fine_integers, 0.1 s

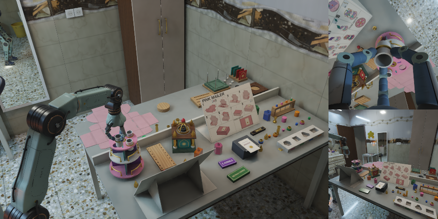R 512 81 360, -1 0 -100, 7 100 0, 30, tips 0 -22 146, 21 12 146, -20 12 146. Base. Camera -159 -855 1271, 61 56 -56, 66 -75 -4
51156,8076,36023,-1116,-31249,13,3022,0,-2246,14633,2080,1166,14610,-1987,1163,14602,0,0,0

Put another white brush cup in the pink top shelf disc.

53571,12002,34523,-161,-31269,20,1555,0,-1176,14197,801,333,14011,-727,381,14011,-3,-5,0
